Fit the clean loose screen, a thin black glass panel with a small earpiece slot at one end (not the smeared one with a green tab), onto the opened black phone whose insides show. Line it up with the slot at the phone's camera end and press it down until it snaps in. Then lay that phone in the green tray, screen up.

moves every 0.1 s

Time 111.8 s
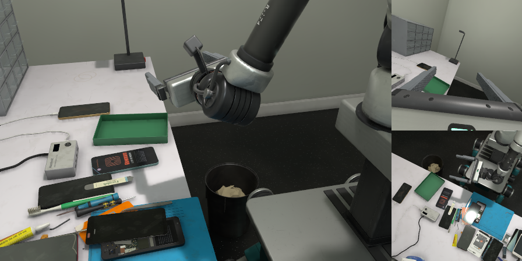C532 R489578444467518593591479537128e557489383

hold
R498503496499498499500
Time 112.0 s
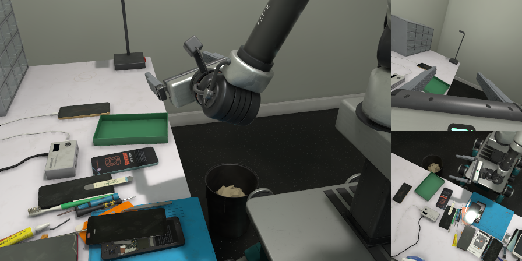C532 R489578444467518593591479537128e557489383

R496508490498494498500
R491518477495487496500
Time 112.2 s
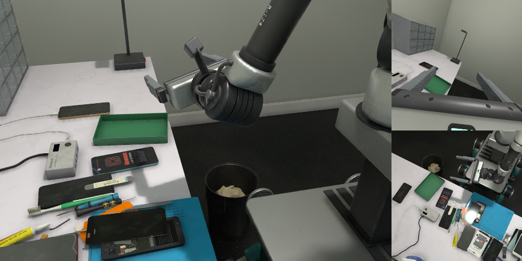C532 R488579442463520591589478541128e558489383

R486529463492479494500
R481539449490474492500
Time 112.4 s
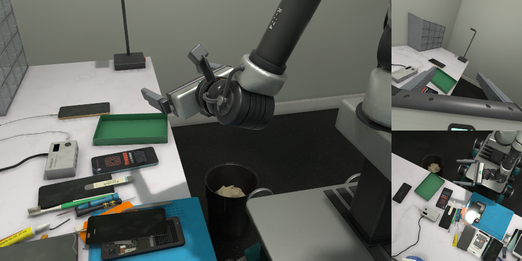C532 R486583438456524586584478549128e559488382

R479545441489472491500
R478548437489471491500
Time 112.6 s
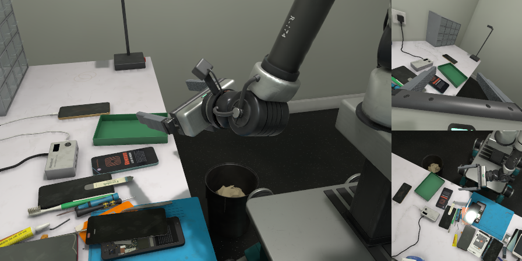C532 R482593425441533573570477567128e560489381

R479549435488469490500
R480548437488467490500
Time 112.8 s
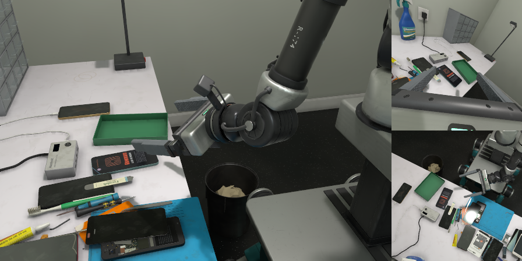C532 R478601414430542559555479581128e559490380

R482544440487467489500
R486540447487467489500
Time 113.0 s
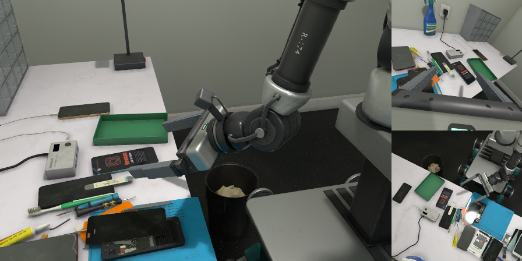C532 R475609403423550541537482591128e558490380

R489534454487468490500
R492530461488470490500
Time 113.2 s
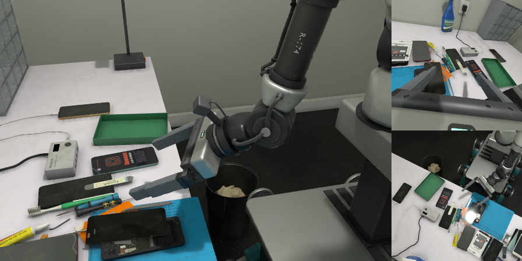C532 R473615395421557522518487598128e556490383

R493529463489472491500
R494525468491476492500
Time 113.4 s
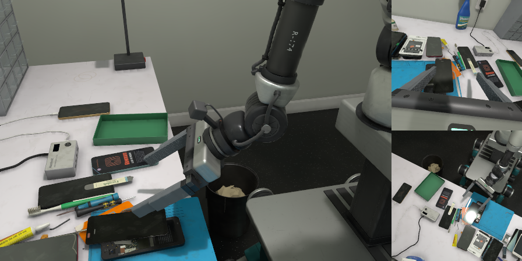C532 R472620389422562506501492600128e552491388

R495522474493481494500e475508536
R496516481495487496500e474508544
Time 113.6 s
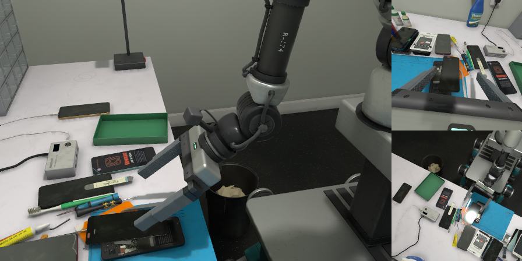C532 R471624385424565495490496599128e548492393

R496512486496491497500e475509551
R496507490497494499500e481508543
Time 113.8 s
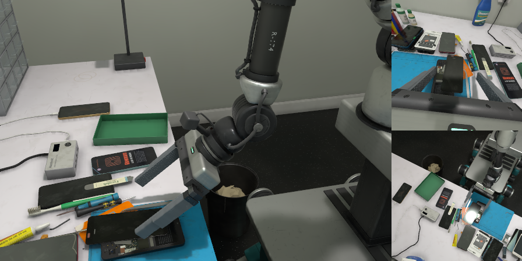C532 R471625383425566491486498599128e543493401

R497503494e489506526
R499501496
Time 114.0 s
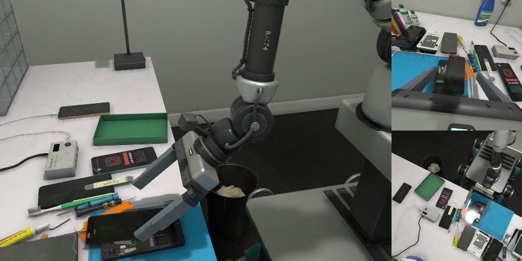C532 R470626381426566488483499599128e541495407

hold
hold
hold
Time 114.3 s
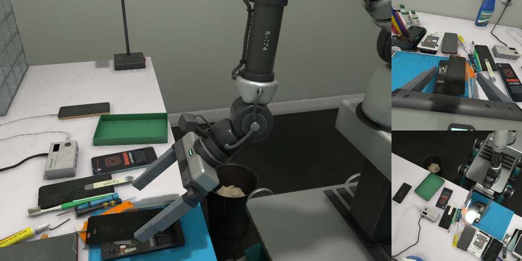C532 R470626381426566488483500599128e540495408

R495503499499500500485
R489507497500500500460
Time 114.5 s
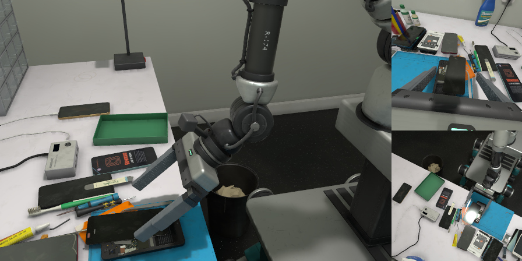C532 R470626381426566487483500599116e540495408

R482512495500501500500
R479514494500501500491
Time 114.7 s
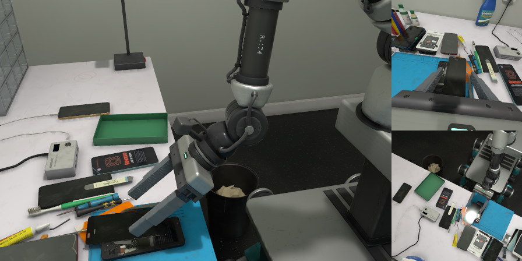C532 R468628380426566487483500599088e538497407

R483515495
R490513497
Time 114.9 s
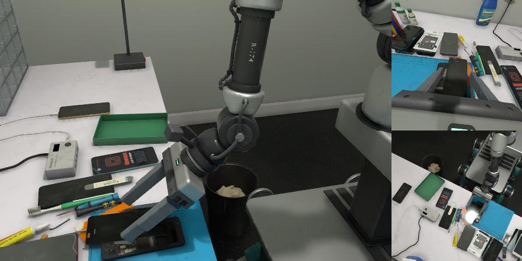C532 R464630379426566488484500599085e536500406

R496510499
R499508500
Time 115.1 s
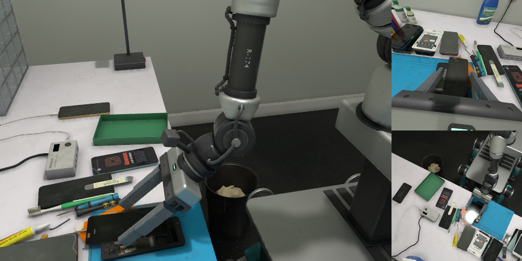C532 R463633379426566488484500599085e535502406

hold
hold
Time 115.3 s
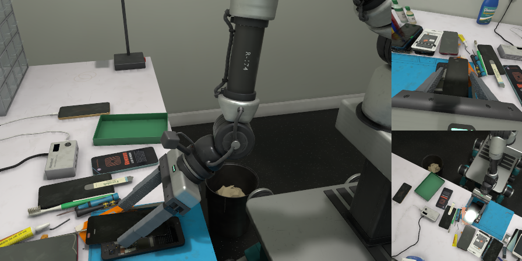C532 R462633379425565488484500599085e534503406

hold
R501501500
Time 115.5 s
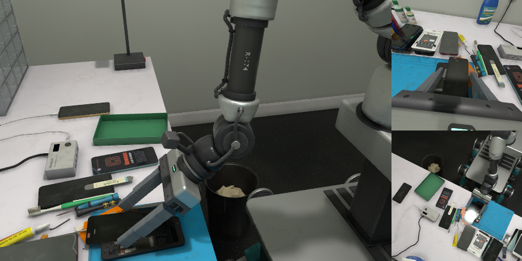C532 R462633379425565488484501599085e534503406

R501501500501500499485
R501500500
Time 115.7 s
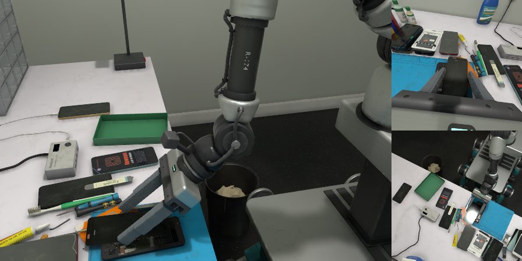C532 R462633379425565488484500599073e534503406

hold
hold
hold
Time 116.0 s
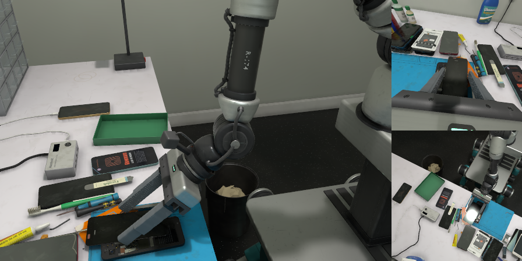C532 R463633379426566488484500599073e534503406

R500496500
R500493500
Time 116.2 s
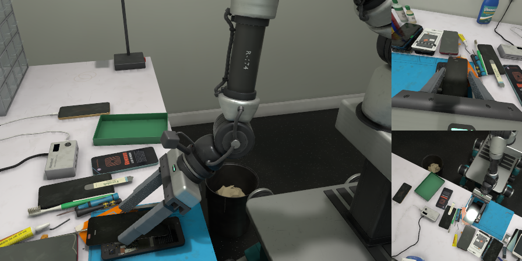C532 R463633379426566488484500599073e534502406

R500490500
R500492500
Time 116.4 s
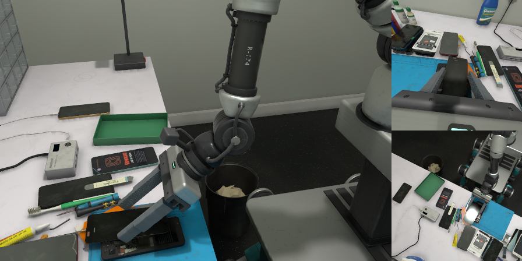C532 R463631379426566488484500599073e535501406

hold
hold
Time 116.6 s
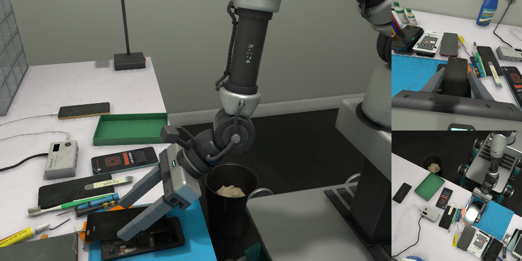C532 R463631379426566488484500599073e536500406

hold
R505499496500498500500
R511499491500497500500
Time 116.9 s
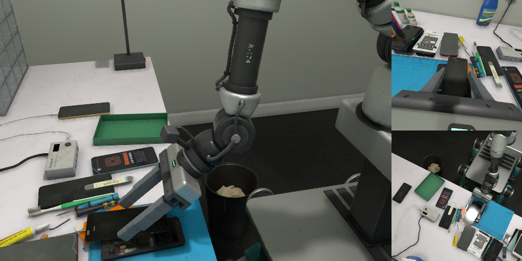C532 R463631379426566488484500599073e536500406

R518500485500495500500
R521501482500494500500e501499501
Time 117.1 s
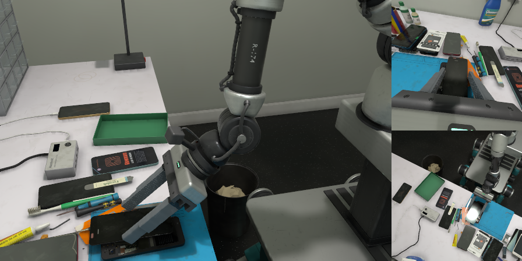C532 R466630376426566486481500598073e537500406

R517504485500495500500e497503505
R511506491500496500500e493506508
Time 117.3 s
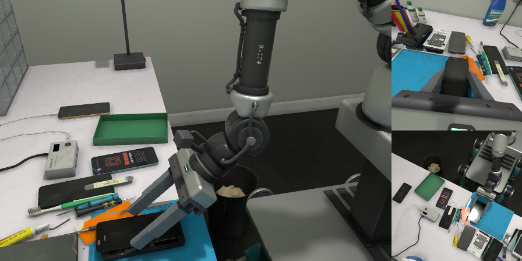C532 R469631373427566483478500597073e537500406

R504508497e492508507
R502507499e494507505
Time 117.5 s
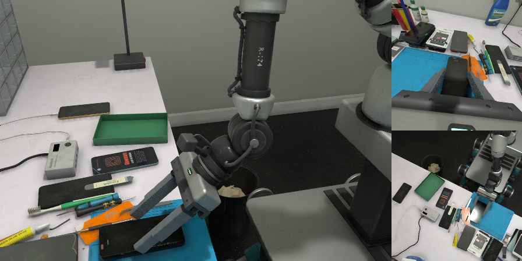C532 R470632372427566482476500597073e535501407

hold
hold
